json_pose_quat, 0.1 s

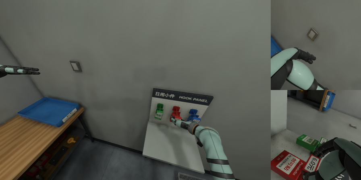R 534 -150 239, 88 0 -47, -1 100 0, 40, tips 13 13 104, 18 66 105, 3 66 105. L 279 467 624, 67 -70 -26, -63 -72 30, 81, tips 13 10 103, 18 -89 104, 3 -89 105. Base. Camera 82 25 750, 80 21 -57, 26 -97 0
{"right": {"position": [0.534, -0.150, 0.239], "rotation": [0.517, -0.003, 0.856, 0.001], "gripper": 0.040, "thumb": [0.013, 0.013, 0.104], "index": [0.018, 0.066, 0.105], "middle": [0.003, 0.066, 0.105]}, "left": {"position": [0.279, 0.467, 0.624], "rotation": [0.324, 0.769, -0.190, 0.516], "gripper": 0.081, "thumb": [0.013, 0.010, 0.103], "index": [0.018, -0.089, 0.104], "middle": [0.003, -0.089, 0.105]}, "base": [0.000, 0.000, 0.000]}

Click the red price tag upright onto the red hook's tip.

{"right": {"position": [0.541, -0.151, 0.239], "rotation": [0.525, -0.004, 0.851, -0.001], "gripper": 0.025, "thumb": [0.013, 0.024, 0.103], "index": [0.017, 0.059, 0.105], "middle": [0.003, 0.063, 0.105]}}
